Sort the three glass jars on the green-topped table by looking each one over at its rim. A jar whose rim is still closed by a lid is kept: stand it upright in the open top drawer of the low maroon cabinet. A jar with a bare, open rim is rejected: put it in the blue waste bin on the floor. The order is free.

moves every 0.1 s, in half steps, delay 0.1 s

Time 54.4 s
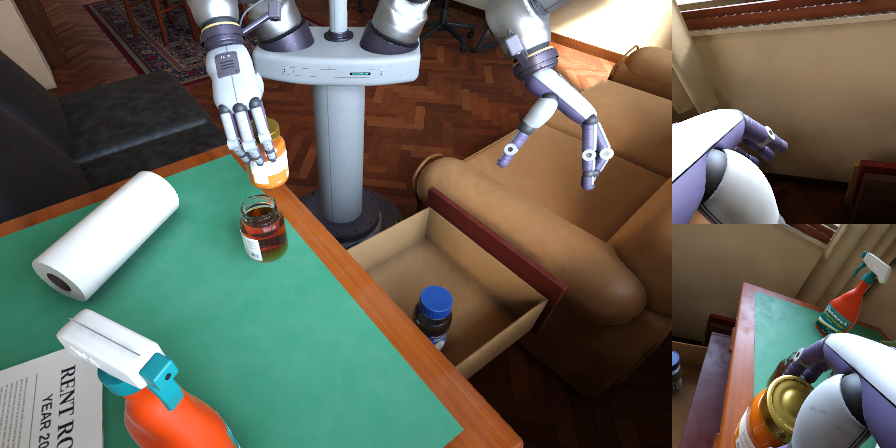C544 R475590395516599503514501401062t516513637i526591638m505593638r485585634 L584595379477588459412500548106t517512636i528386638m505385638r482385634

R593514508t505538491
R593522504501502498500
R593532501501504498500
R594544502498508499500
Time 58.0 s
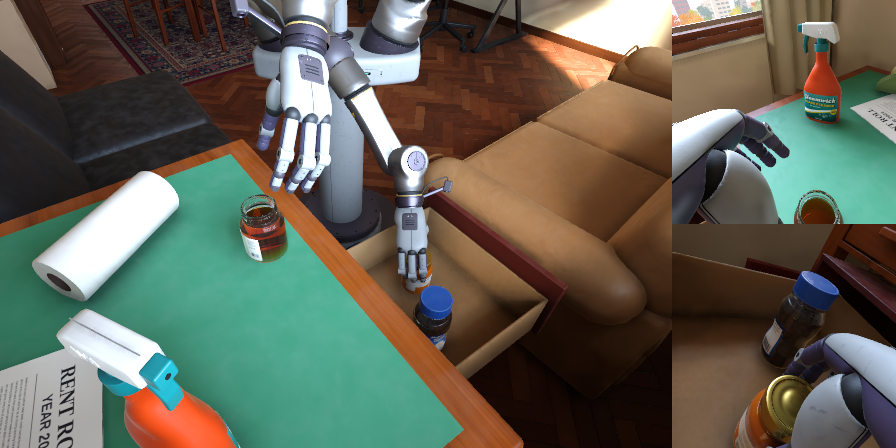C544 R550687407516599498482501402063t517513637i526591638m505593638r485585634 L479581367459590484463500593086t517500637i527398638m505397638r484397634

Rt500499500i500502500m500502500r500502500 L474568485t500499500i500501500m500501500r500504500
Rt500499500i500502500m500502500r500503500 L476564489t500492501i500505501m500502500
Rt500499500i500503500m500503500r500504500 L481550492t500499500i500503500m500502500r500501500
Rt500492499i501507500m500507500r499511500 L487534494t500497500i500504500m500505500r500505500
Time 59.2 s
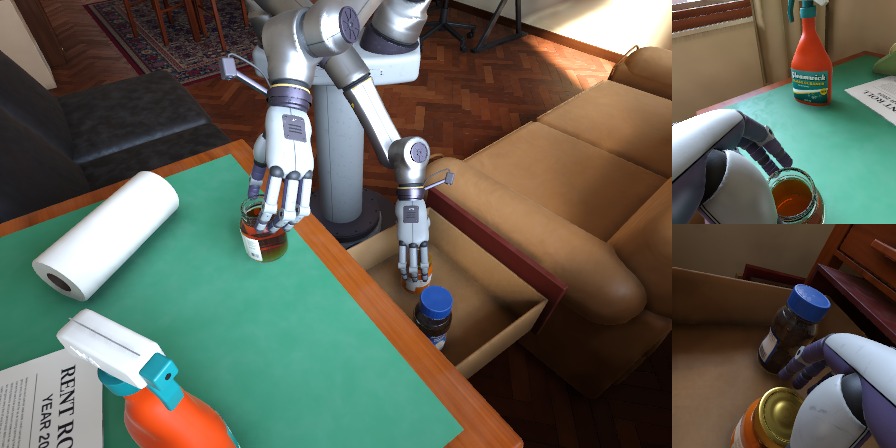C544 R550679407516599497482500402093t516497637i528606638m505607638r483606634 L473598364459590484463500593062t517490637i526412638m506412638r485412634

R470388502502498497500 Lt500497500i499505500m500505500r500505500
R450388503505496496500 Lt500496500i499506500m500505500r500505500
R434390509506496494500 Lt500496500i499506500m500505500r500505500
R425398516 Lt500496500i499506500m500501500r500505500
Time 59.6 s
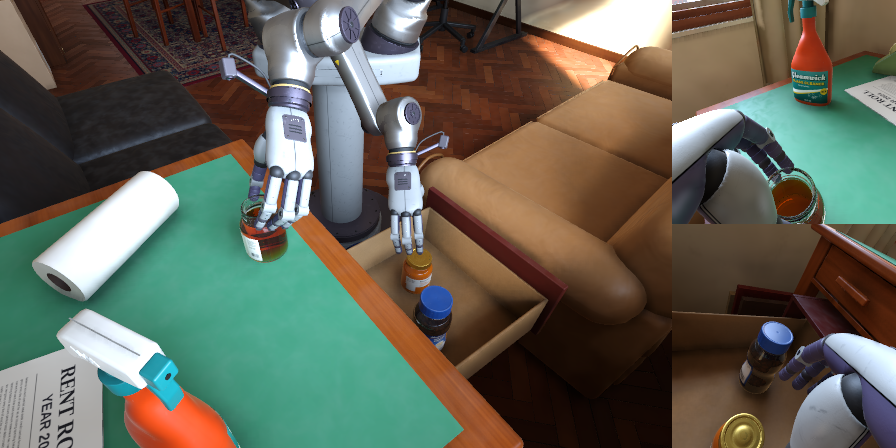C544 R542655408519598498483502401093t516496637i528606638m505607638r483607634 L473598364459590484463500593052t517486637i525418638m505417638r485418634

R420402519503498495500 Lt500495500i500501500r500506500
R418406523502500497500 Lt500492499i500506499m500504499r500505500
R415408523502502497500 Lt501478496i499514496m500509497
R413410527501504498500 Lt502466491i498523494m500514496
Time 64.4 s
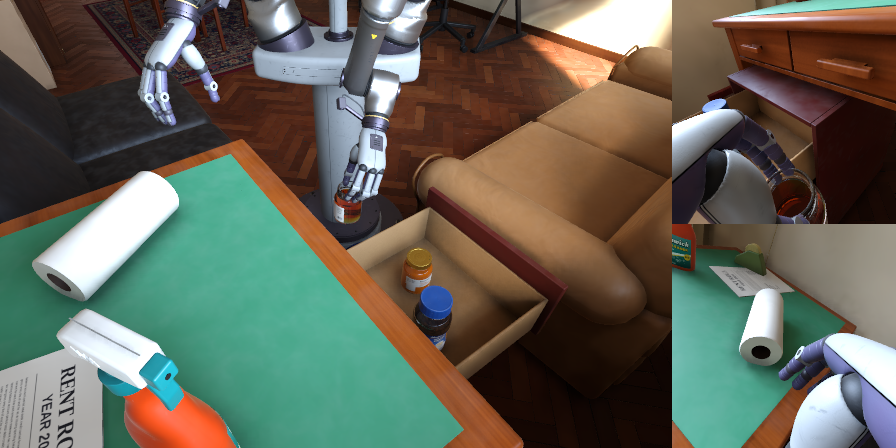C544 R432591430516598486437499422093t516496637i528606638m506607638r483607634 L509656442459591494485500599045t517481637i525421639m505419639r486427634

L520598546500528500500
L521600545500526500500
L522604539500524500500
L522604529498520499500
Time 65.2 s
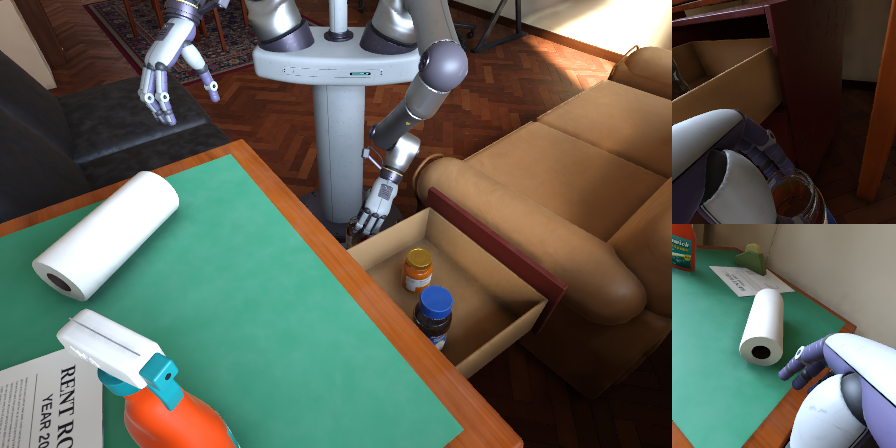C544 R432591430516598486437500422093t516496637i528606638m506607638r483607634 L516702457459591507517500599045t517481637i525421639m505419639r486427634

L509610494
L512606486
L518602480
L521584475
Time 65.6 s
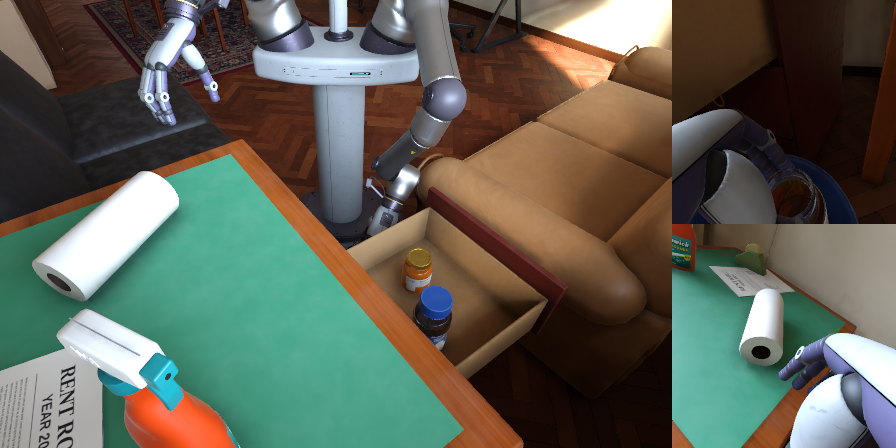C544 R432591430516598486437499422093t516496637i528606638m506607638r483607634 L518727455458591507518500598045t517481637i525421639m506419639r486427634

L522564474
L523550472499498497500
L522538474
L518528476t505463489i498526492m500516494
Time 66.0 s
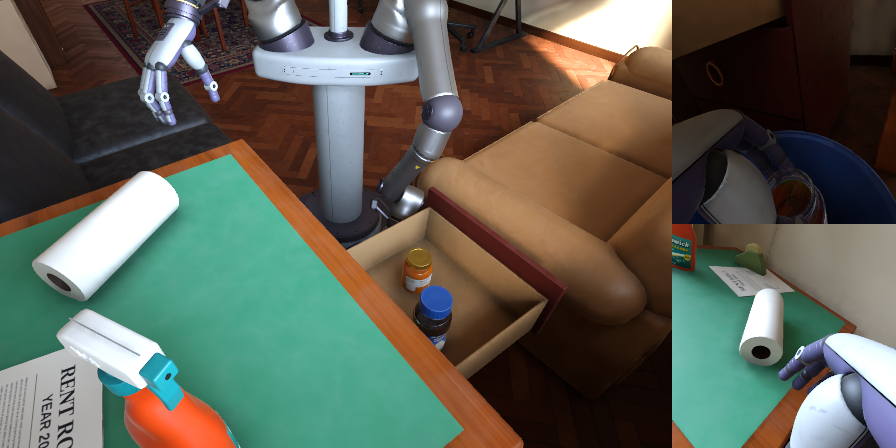C544 R432591430516598486437500422093t516496637i528606638m506607638r483607634 L523741450459591508517500599045t517481637i525421639m506419639r486427634

L514520483501498498500
L508508491
L505500496
hold
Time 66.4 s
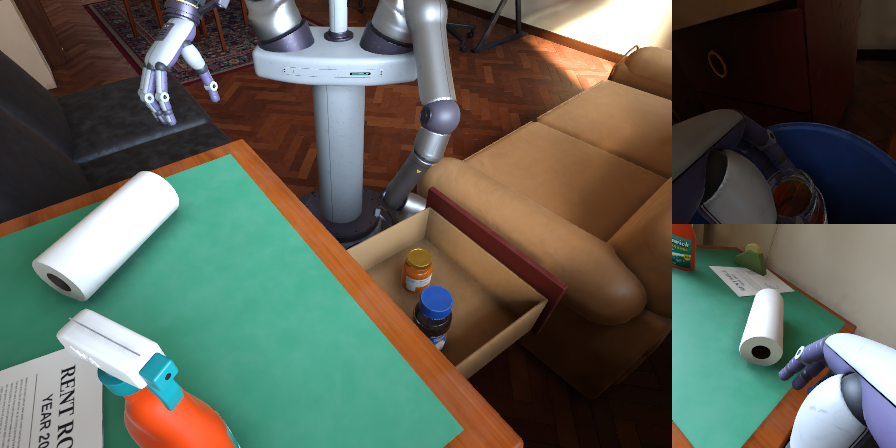C544 R432591430516598486437500422093t516496637i528606638m506607638r483607634 L525746447460591508516499599045t517482637i525421639m506419638r486427634

hold
L500500500t503471493i498520494m500512496
Lt501490499i499507499m500504499
L500498500t500501500i500499500m500499500r500499500
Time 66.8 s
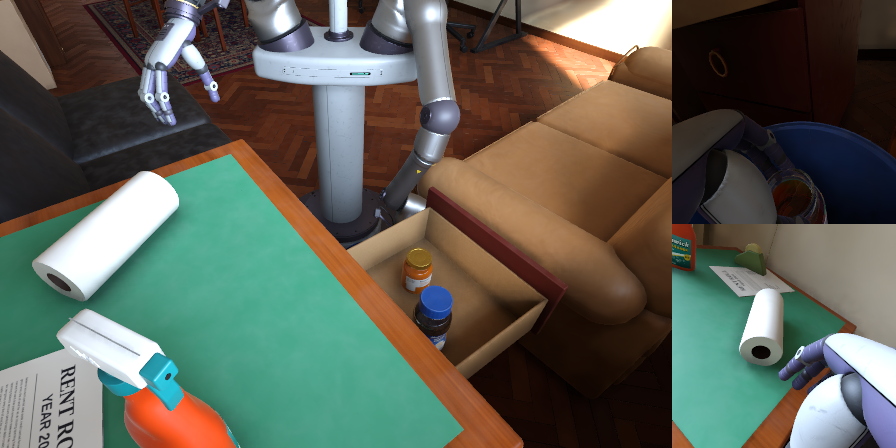C544 R432591430516598486437500422093t516496637i528606638m506607638r483607634 L525746447460591508516499599045t517482637i525421638m505419638r486427634

Lt500501500i500498500m500498500r500498500
Lt500501500i500498500m500498500r500497500
Lt500503500i501495500m500496500r499493500
Lt500506500i501491500m500491500r499488500
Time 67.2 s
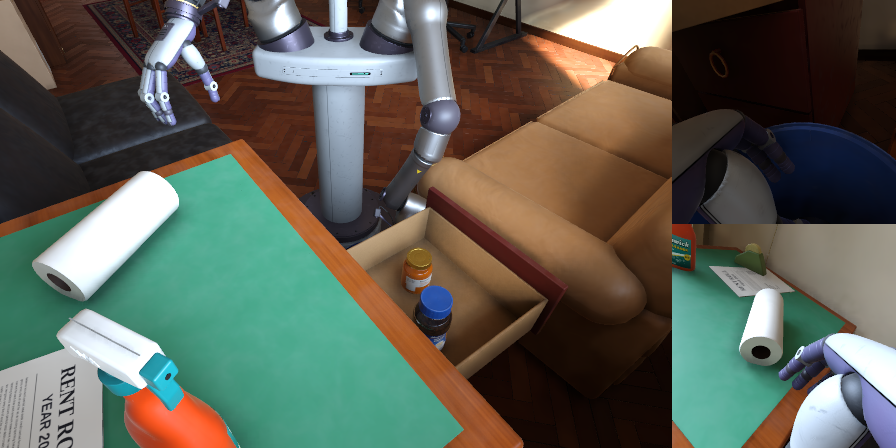C544 R432591430516598486437500422093t516496637i528606638m505607638r483607634 L525745447460591507516499599049t517484637i525419639m505417638r486425634

Lt500509500i501487500m500487500r499486500
Lm500491500r499486500
Lt499504499r499490500
Lt499501499i500499499m500499499
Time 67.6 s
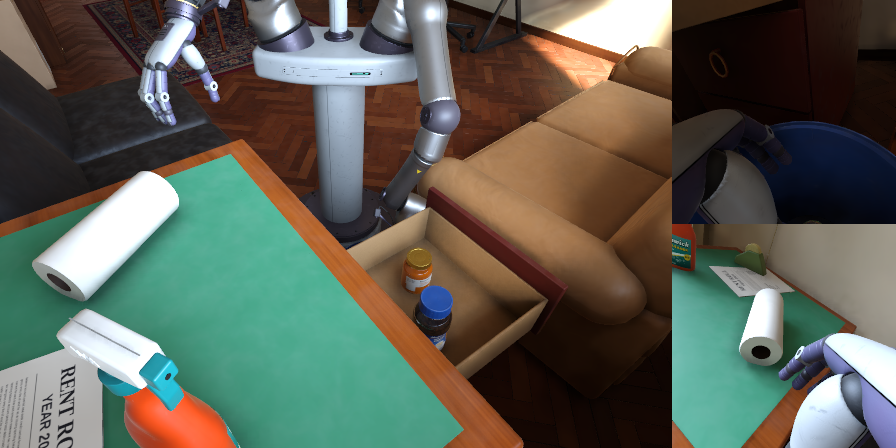C544 R432591430516598486437500422093t516496637i528606638m505607638r483607634 L525746447460591508516499599070t517492637i526406639m505405638r485409634

hold
L499498502t500501500i500499499m500499499r500498500
L495494504i500499500m500499500
L491488506499500502500
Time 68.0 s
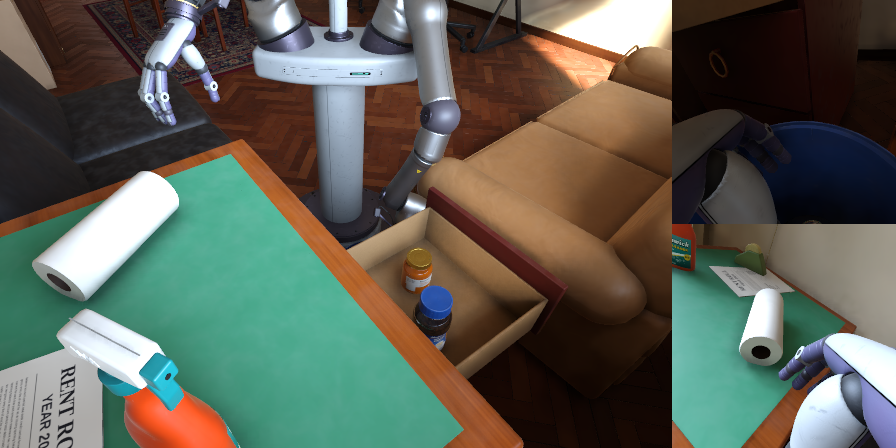C544 R432591430516598486437500422093t516496637i528606638m506607638r483607634 L525745447460591508516499599071t516493636i526405638m505405637r484404634

L487476516
L482464524
L476446530
L475430531499502502500
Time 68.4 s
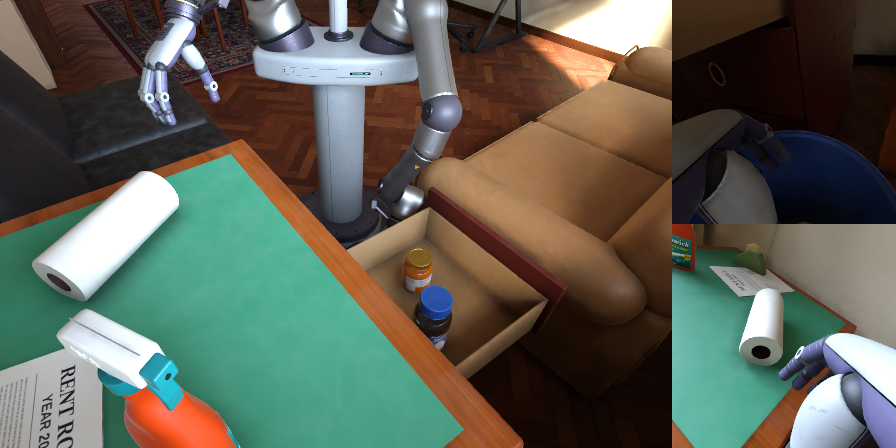C544 R432591430516598486437500422093t516496637i528606638m506607638r483607634 L522739451459591507516500599072t516493636i527405638m506404638r484404634

L478414526
L483402522
L487398516
L492396509502502501500
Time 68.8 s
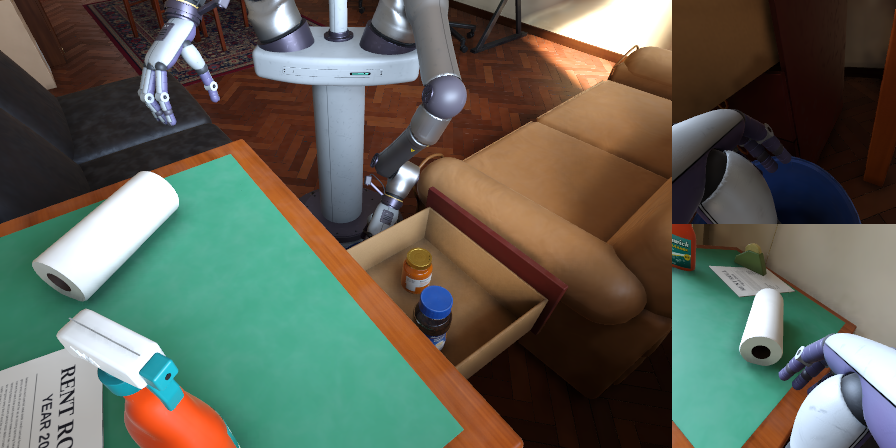C544 R432591430516598486437500422093t516496637i528606638m505607638r483607634 L518719456459591506517501599072t517493636i527405638m505404638r484404634

L492396502
L489396498502498501500
L485396490502492501500
L482398483502490501500
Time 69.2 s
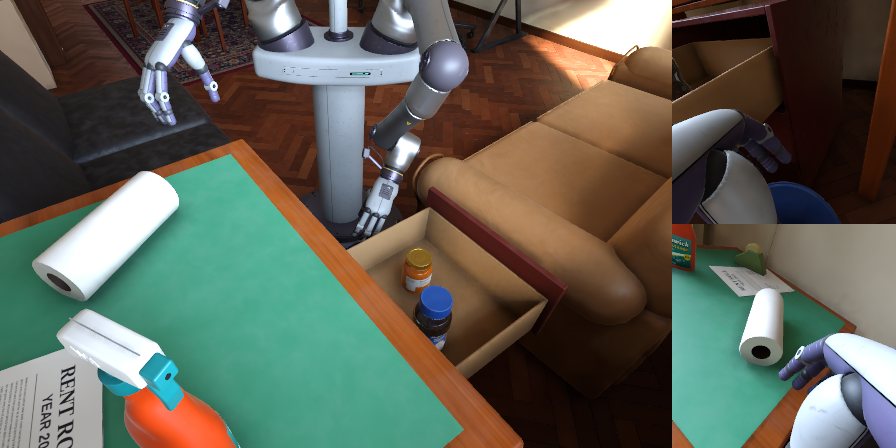C544 R432591430516598486437500422093t516496637i528606638m506607638r483607634 L516696457459591506515500599072t517493636i527405638m505404638r484404634

L482398476499486502500
L482400469499482502500
L483408465502480501500
L482414462502478501500
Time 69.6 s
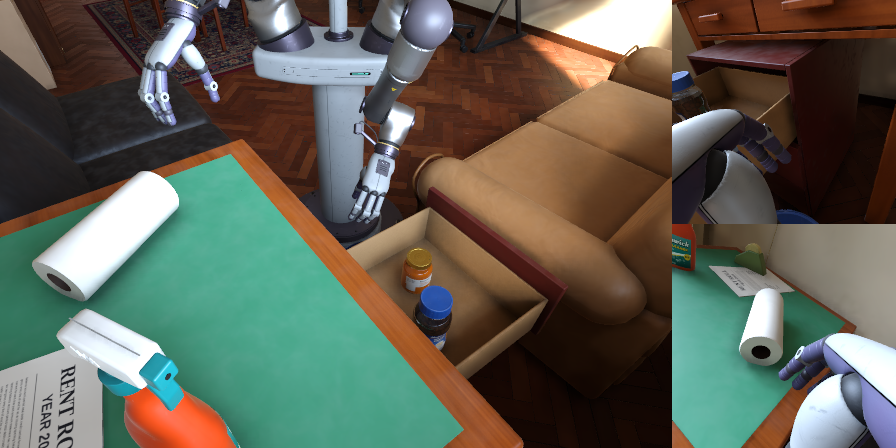C544 R432591430516598486437500422093t516496637i528606638m505607638r483607634 L513674451458591501504501600072t517493636i527405638m505404638r484404634

L485428468500480500500
L488448478500486500500
L494472487500492500500
hold
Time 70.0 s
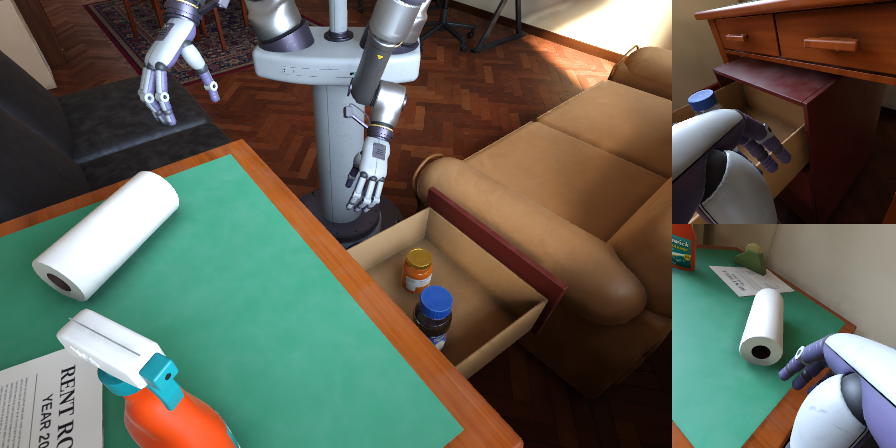C544 R432591430516598486437500422093t516496637i528606638m505607638r483607634 L510661445458591496491500600072t517493636i527405638m506404638r484404634

hold
hold
hold
hold
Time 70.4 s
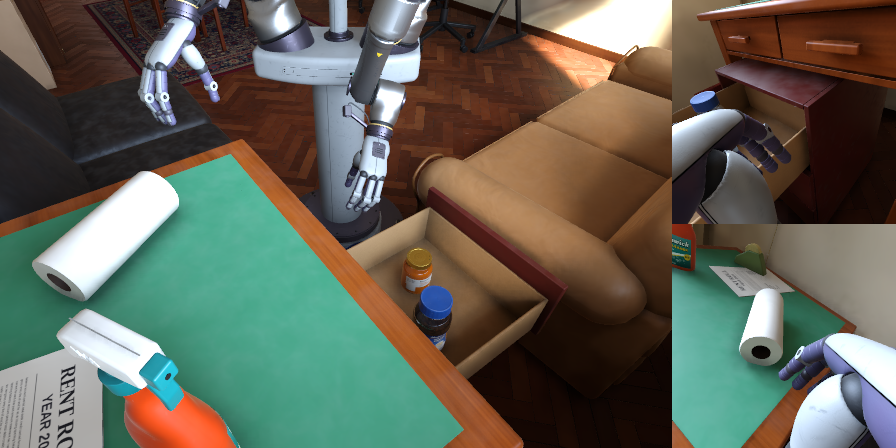C544 R432591430516598486437500422093t516496637i528606638m505607638r483607634 L510660444459591496490500599072t517493636i527405638m506404638r484404634

hold
hold
hold
hold
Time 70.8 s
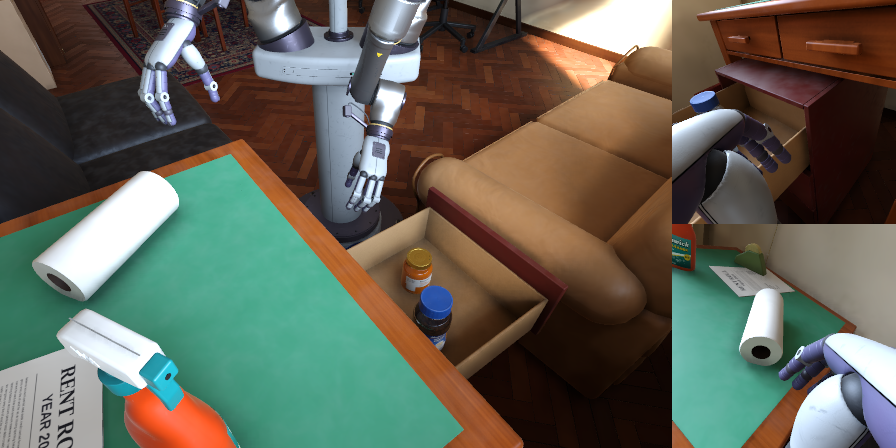C544 R432591430516598486437500422093t516496637i528606638m506607638r483607634 L510660444459591496490500599072t517493636i527405638m506404638r484404634

hold
hold
hold
hold
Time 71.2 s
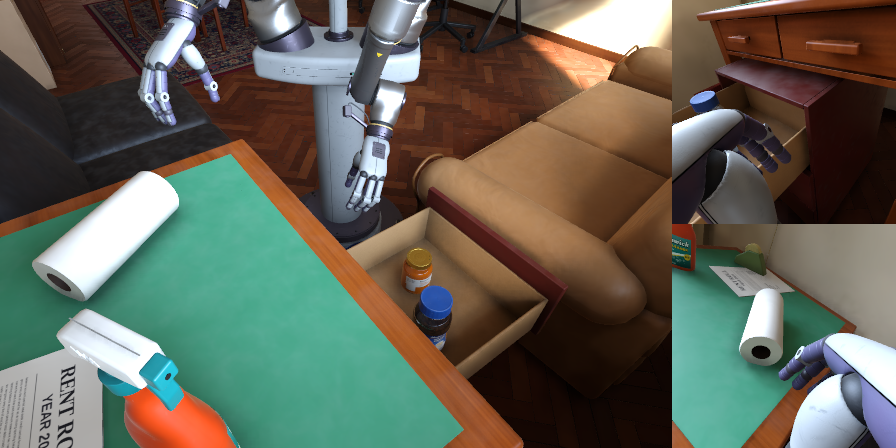C544 R432591430516598486437500422093t516496637i528606638m505607638r483607634 L510660444459591496490500599072t517493636i527405638m506404638r484404634

hold
hold
hold
hold
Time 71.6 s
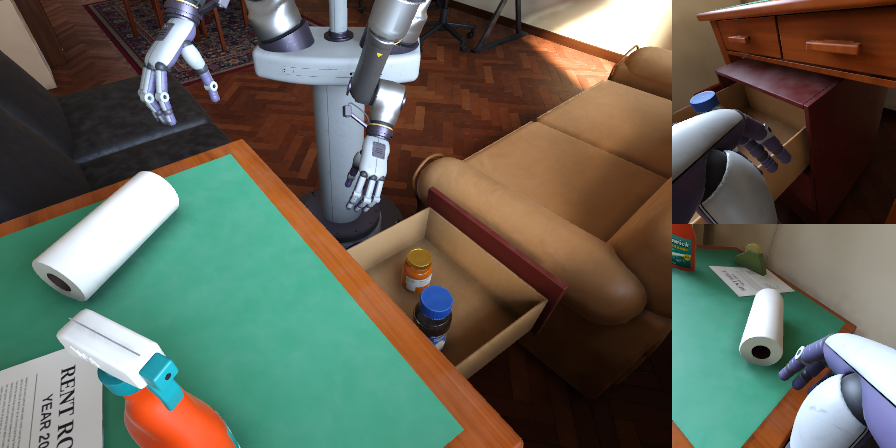C544 R432591430516598486437500422093t516496637i528606638m505607638r483607634 L510660444459591496490500599072t517493636i527405638m505404638r484404634

hold
hold
hold
hold
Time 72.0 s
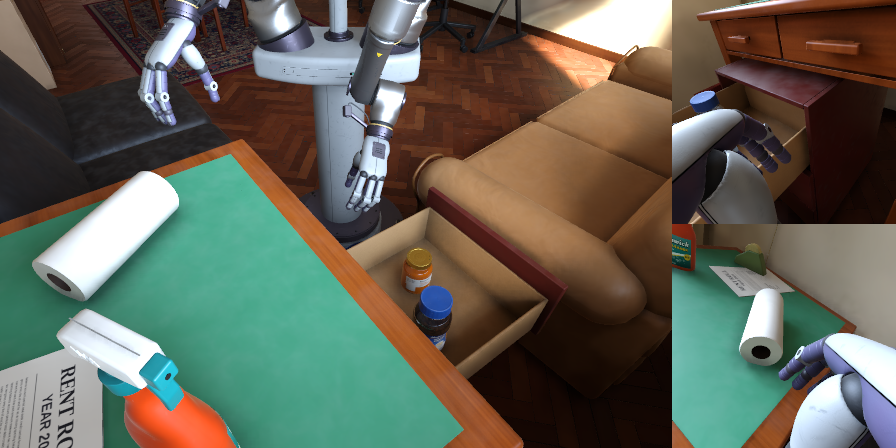C544 R432591430516598486437500422093t516496637i528606638m506607638r483607634 L510660444459591496490500599072t517493636i527405638m506404638r484404634

hold
hold
hold
hold
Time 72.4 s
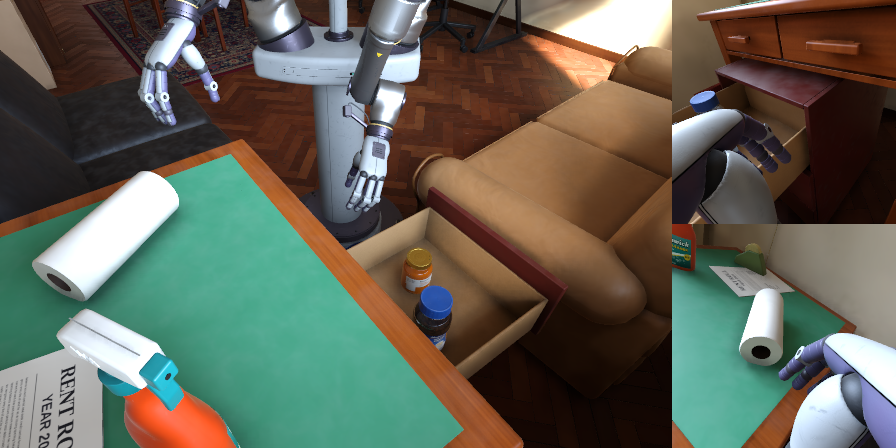C544 R432591430516598486437500422093t516496637i528606638m506607638r483607634 L510660444459591496490500599072t517493636i527405638m505404638r484404634

done
